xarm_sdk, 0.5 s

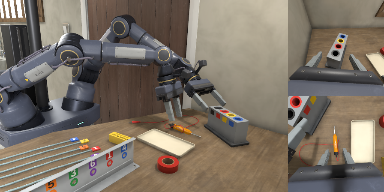R 631 145 58, 32 0 -95, -2 -100 0, 44. L 732 260 92, 81 -30 -50, -34 -94 0, 90. Camera 991 -543 367, -57 77 -29, 80 60 2
right.set_servo_cartesian([631.2, 145.1, 58.1, -179.9, -18.5, -1.1])
right.set_gripper_position(339)
left.set_servo_cartesian([731.6, 260.2, 92.2, 179.5, -60.0, -19.6])
left.set_gripper_position(697)

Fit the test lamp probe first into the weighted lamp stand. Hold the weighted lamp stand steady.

right.set_servo_cartesian([640.6, 145.2, 22.1, -179.9, -18.1, -1.4])
left.set_servo_cartesian([748.5, 257.3, 37.0, 180.2, -60.0, -20.6])
